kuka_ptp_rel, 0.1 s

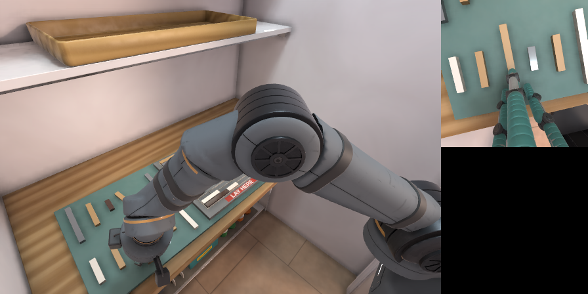R joints -47 6 53 91 -42 29 34, 588 385 32, 36 -1 -93, 46 -87 18, 36. Torso joints 750. Camera 256 472 612, 54 -58 -61, -71 -70 4

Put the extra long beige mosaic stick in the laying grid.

PTP_REL {A1 0.32, A2 -0.32, A3 -0.73, A4 -0.09, A5 0.77, A6 0.79, A7 -1.28}
